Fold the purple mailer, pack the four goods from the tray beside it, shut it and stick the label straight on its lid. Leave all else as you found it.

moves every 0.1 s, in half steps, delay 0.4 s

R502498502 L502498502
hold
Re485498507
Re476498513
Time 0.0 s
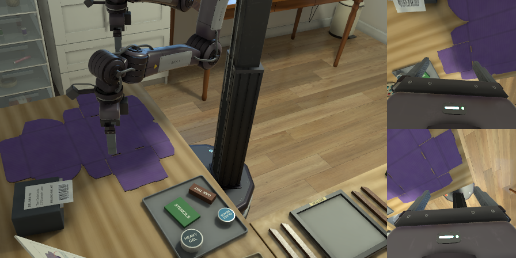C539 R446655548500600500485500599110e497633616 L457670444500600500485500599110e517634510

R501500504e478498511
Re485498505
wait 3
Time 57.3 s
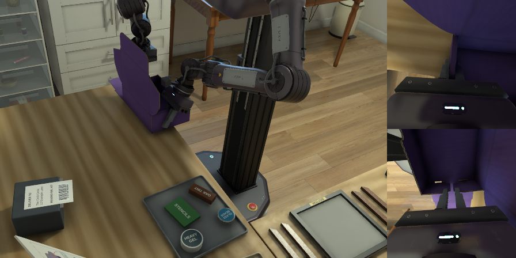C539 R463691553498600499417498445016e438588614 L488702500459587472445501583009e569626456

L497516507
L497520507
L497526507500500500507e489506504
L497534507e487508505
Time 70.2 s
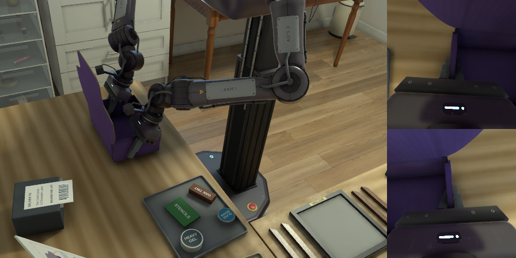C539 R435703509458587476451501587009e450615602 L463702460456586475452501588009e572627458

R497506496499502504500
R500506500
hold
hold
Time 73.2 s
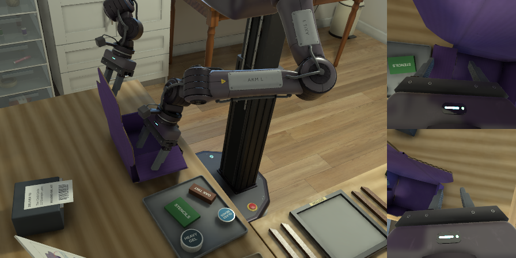C539 R443674502468587462429505571039e446610604 L479686443462591481446495584086e583618452

R528508498500512502500 L506476501505514503500
R552518494502520502500 L512462498511524504500
R573526490505528503500e540542433 L517468493516524507500
R581532486505532505500e565562426 L518480486520520510500
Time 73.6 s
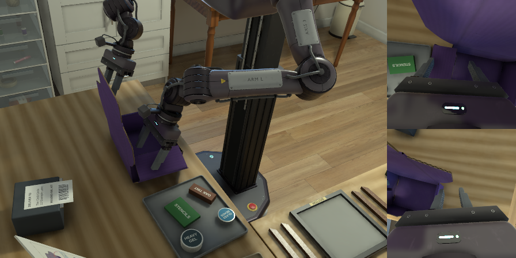C539 R442674503468587462430505571036e446610604 L479685443462591481447495584086e583618452

R570542484505530505500e577568444 L518492478525518513500
R548556484505524503500e558546462 L517500474527516513500
R507570484502514502500 L517502474525514513500
R471576485 L516504477525512515500
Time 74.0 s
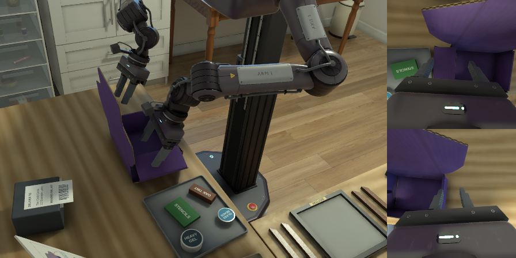C539 R457680500459587472445501584040e456620591 L482679441455589499463483591086e588611448

R459564488 L513508481528510517500
R469548490 L510514490528510517500
R480534492 L509520496526506517500
R487524494 L507526503526504517500
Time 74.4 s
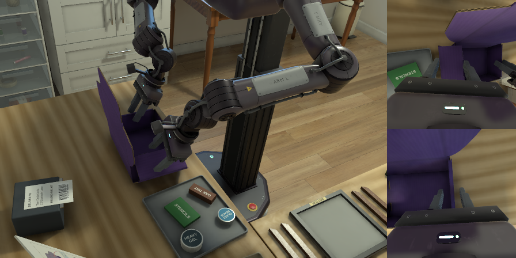C539 R462693496455587480456498590040e463625586 L486679435448583519475464590060e591608447

R492510500 L500528512525504515500
L495526517523504514500
R495506505 L490524522516502511500
L489518525509502506500
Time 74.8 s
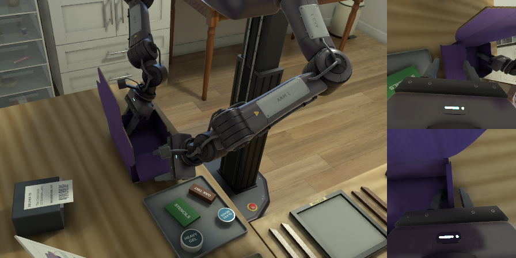C539 R455703493455587479456498590040e460621582 L488684433439569539486443581060e588610448

R497506505498500502500 L495508517
L500502508
L501500504500500500500
R497506507500500502460 L500498502
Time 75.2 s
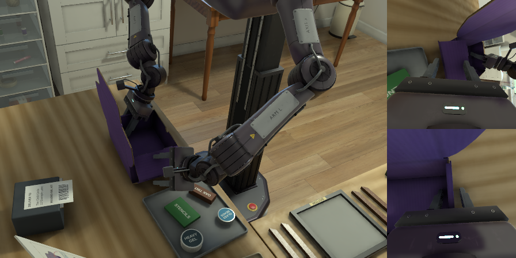C539 R455704493456587479455499589040e460621582 L487690436434556550494430571060e580615449

hold
hold
hold
hold
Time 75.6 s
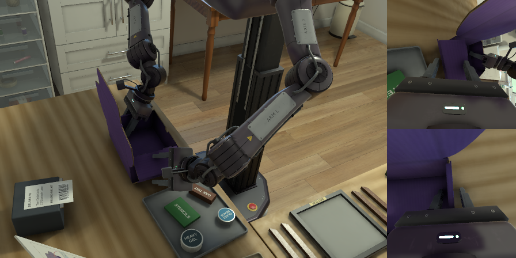C539 R455704493456587479455499590040e460621582 L486691438434555551495429570060e579617449

hold
hold
hold
hold
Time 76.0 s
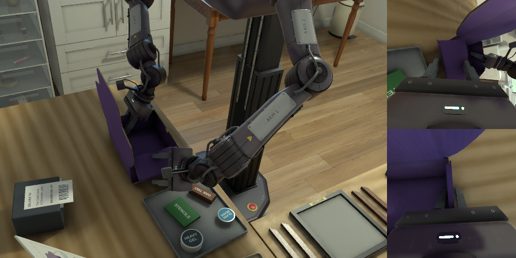C539 R455704493456587479455499590013e460621582 L486691438434555551495429570060e579617449

hold
hold
hold
hold
hold
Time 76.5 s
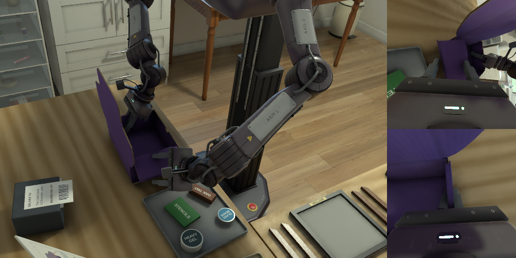C539 R455704493456587479456500590009e460621582 L486691437434555551495429570060e579617449

R498506502 L495494503498498498500
R502506498 L489490504493496495500
L484492511484496491500
L482494520477494486500
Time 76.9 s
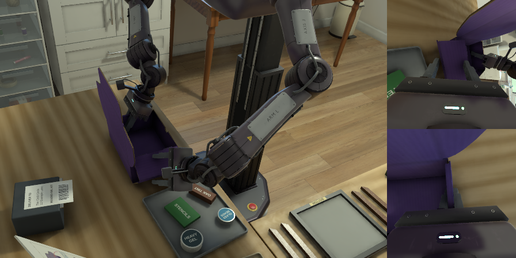C539 R455704493456587479456500590009e460621582 L486691437434555551495429570060e579617449

L482496524475492485500
L482496524475492485500
L482498524475492485500
L484502523473492487500
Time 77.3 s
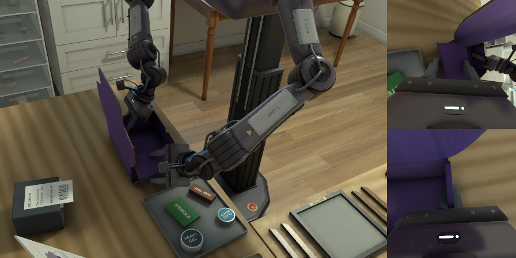C539 R455704492456587479456499590009e460621581 L484689438435561546491434575060e582617450

L484504522473492487500
L485506517473492485500
L490514512471490487500
L495524507469486490500
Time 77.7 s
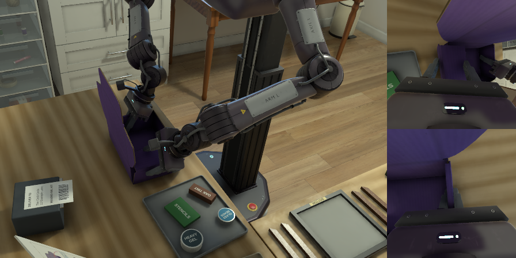C539 R455704492456587479456499590009e460621581 L480689443442576529479452585060e586617452

L499530506469484490500
L500532508472486491500
L502536508476488494500
L505538503482490500485
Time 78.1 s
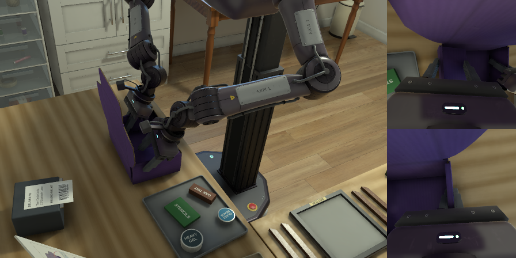C539 R455704492455587479456499590009e460621581 L476692446450586504467477592060e586619454

L506528499490496500500
L507514495498500500469
L507502486
L508500488500500500490
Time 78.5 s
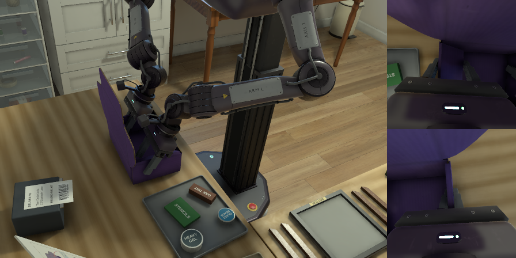C539 R455704492456587479456499590009e460621581 L476697447455587482457496590061e585622457

L507500493500502502490
L506500491500500500490
L506500491500500500490
L505498493500500500470
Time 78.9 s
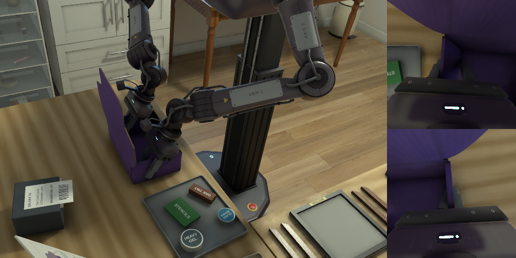C539 R455704492456587479455499590009e460621581 L478701444455586477455500589031e586622457

hold
hold
hold
hold
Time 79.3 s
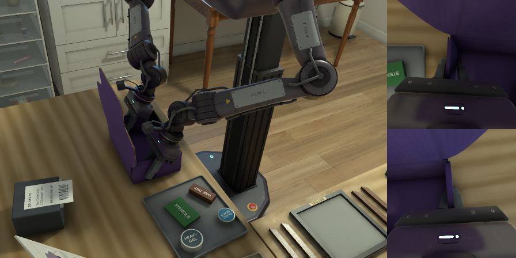C539 R455704492456587479455499590009e460621581 L479701443455586478456500590020e587621456

hold
L500504502500500500507
L500510500
L502518500
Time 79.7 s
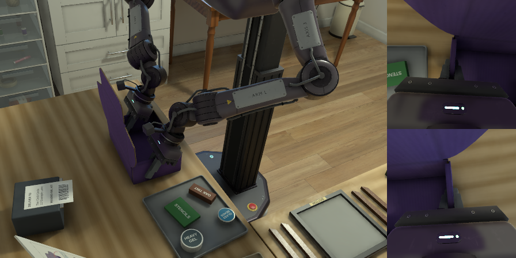C539 R455704492455587478455499589009e460621581 L480701442455586477455500589008e587621456

L502528500
L504534499502500500507
L504536501
L504538501
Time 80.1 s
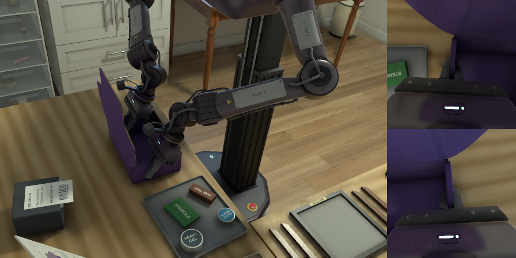C539 R455704492455587478456499590009e460621581 L479701442455586477455500589009e587621456

L504538499
hold
L502534500
L502526500
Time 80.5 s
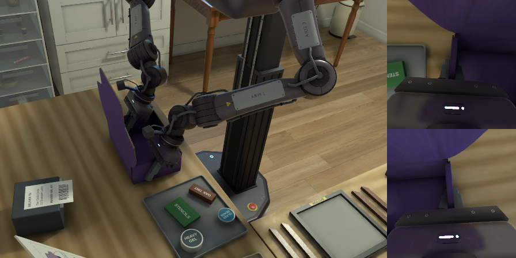C539 R455704492456587478456500590009e460621580 L479704442456587478455500589010e586622457

L502516502
L500510502
L500504502
hold
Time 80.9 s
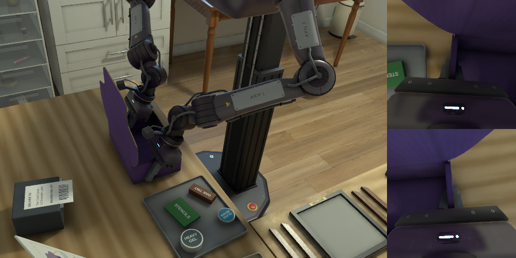C539 R455704492456587478456500590009e460621580 L480704442456587478455500589009e585623457

L498502502
hold
hold
R498508500500500500507
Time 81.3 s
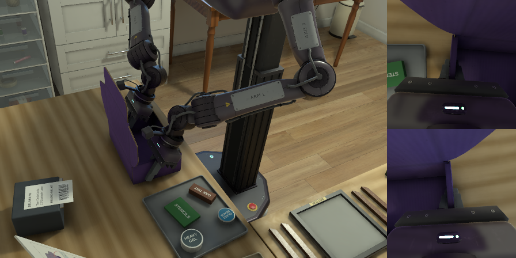C539 R455704492455587479456499590009e460621581 L480704442456587478455500589010e586623457

R497512496
R496518499
R496526501e502494487
R496532501
R496536501500500502500
R496538501
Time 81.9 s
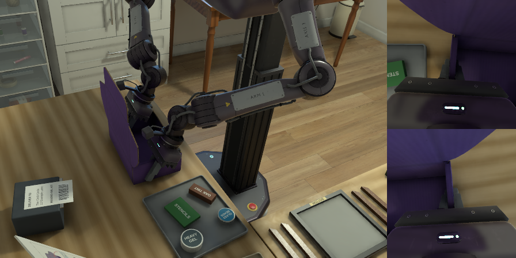C539 R455704492456587478455499589009e460621580 L480704441457587478455500589010e586623457

L497504505499502504500
R496526501500500502507
R496516501
R496508499
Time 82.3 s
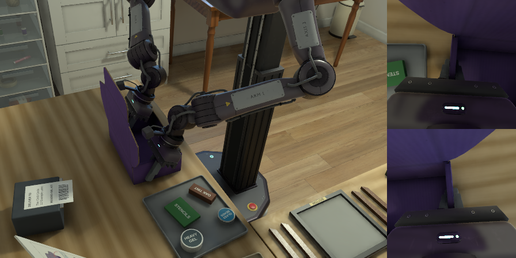C539 R455704492456587478455499589009e460620579 L480704441457587478455500589009e585623457

R496504499
R498502498
R498502498
hold
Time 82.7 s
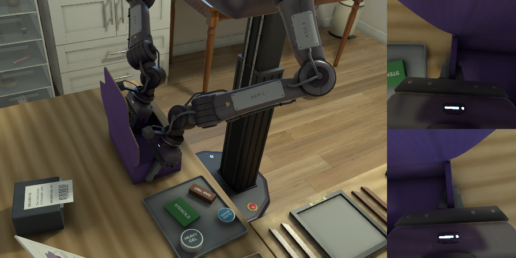C539 R455704492457588479455499589009e460620580 L480704441457587478455500589009e586623457

hold
R481494508 L482494512
R460488516499500504500 L462488522499500504500
R440488526498498502500 L443488534498498502500
R429492532498496500500e467474527 L434492539500498500500e443528513
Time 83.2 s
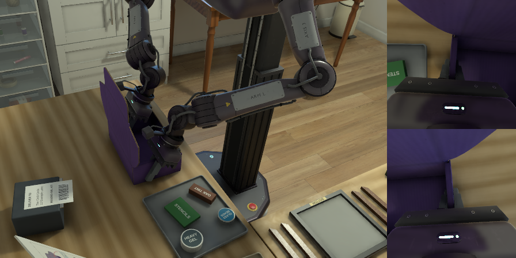C539 R455704492457588479454499589009e460620580 L480704441457587478454500589009e586622457

R433498532e472474522 L438496539500498500500
R442502526500498500500 L447500531500498500500
R455504519 L458504525
R470506514500500502537 L469506520500500500537
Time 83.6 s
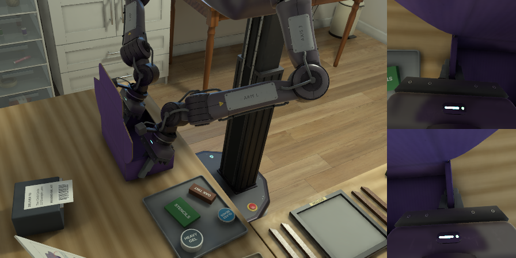C539 R447703495456587478454499589009e456618584 L472703444455586477454500589010e581626459

R485504507 L484504513
R495504503
hold
hold
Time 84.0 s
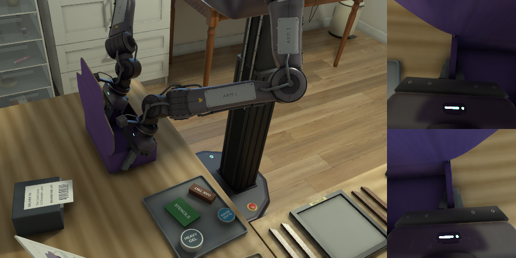C539 R434703500457587477452499588009e451614589 L460703451456587476452500588009e570630462

hold
hold
hold
hold
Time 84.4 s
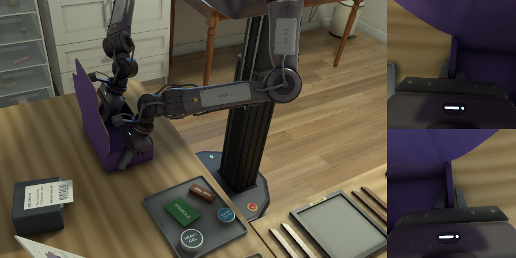C539 R432704501457587477452499587028e451613590 L458703452457587476452500588019e568631463

hold
R508484511 L511484506
R519462515 L521464512
R532440518e490494522 L530442517
R539426523500500500497e492496522 L540432517500500500532
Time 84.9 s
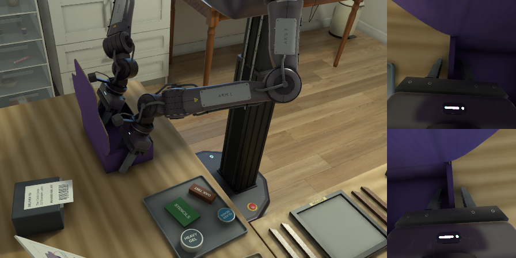C539 R432704501456587477452499588046e451613590 L458703452456587476452500588046e568631463

R529420523500496500500e492494522 L550434496502496500500
R518424521502488500500 L557446470503494495500
R505440513504478497500 L558472444505490493500
R495458507504470497497 L556496424506488491500e516486489
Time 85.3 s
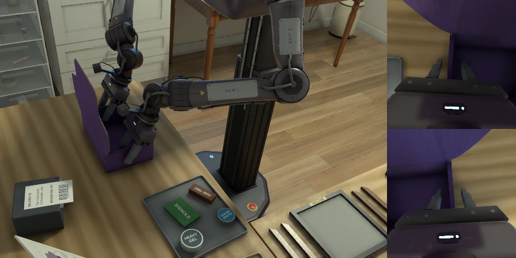C539 R437694504456587477452499587046e449613594 L463694455456587476452500588046e573630462

R487464507504464499500 L557506415506488491500
R485464507504462497497 L556504413507486493500
R485462507502464498500 L559502417506486491500
R485462507502464498497 L557502419506488491500
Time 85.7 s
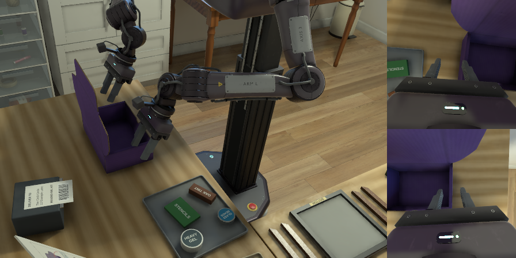C539 R440679507460587472441499581040e447610599 L475685446460589476447499585060e581629462

R483464507504464497500 L555502418506488491500
R483464505504464497497 L557504417506486491500
R483464507502464498500e489468514 L557504417505486493500
R484466509502466498500 L555502420505488493500
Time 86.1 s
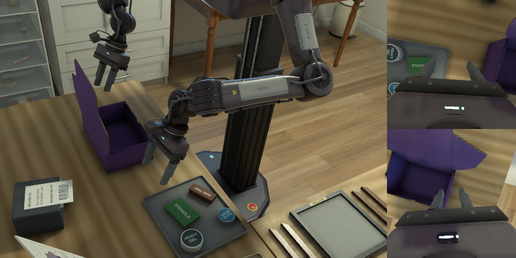C539 R437671508470589464421498561034e443603606 L488686427469592478439498579078e585624459

R484464509504466497500 L555500420506488491500
R484464509504464497500 L554500422506488491500
R483464507502464500500 L548502433505488493500
R483466507502464500500 L539502448503490495500
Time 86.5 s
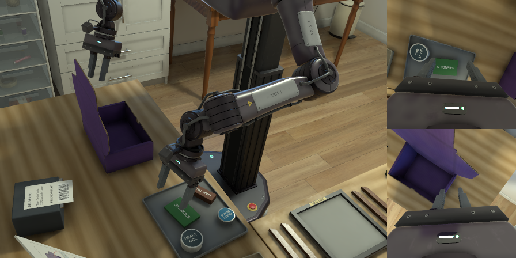C539 R433663509483590460407498536031e440596611 L500688408476595480431499573078e586620454

R481470508504464497500 L523498471
R480476502504464497500
R477484496502464498500 L501498504500500498500
R475490495502464498500
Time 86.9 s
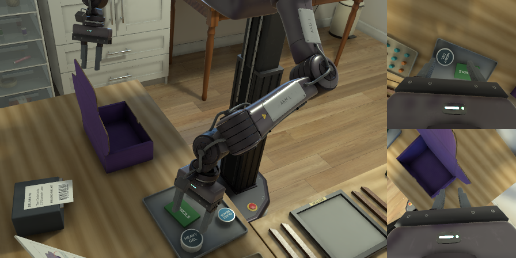C539 R429656510495591459400499509031e438591613 L511689391484597483425499566078e582616450

R471496489504466499500e493466444
R471500485504466499500e495456436
R471500485502466500500e501464431
R473502489502468500500e506472427
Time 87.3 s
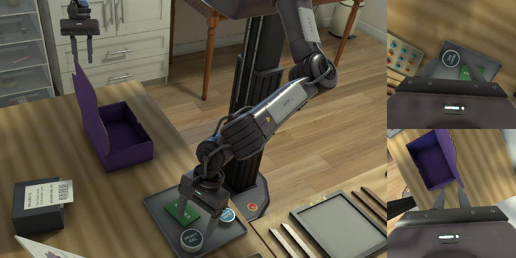C539 R423651510508592461402501481031e437586609 L513689389485597483424500565078e581615448

R485500495502482500500e506480448
hold
R501498506500500500500
hold
